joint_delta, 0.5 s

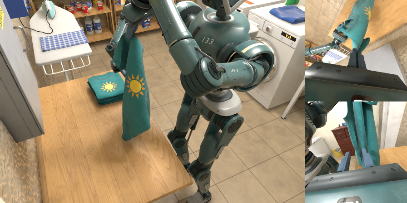R joints 92 68 -118 113 0 49 -115, 363 -119 304, -10 98 -14, 99 10 1, 36. L joints 110 18 -58 92 -76 102 -157, 399 -6 564, 20 -38 -90, 87 49 -1, 3. Torso joints 486. Base. Camera 641 690 928, -31 -67 -68, -91 42 0

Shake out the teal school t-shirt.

R488503506523508469485499 L500500500500500500500502 B500500500
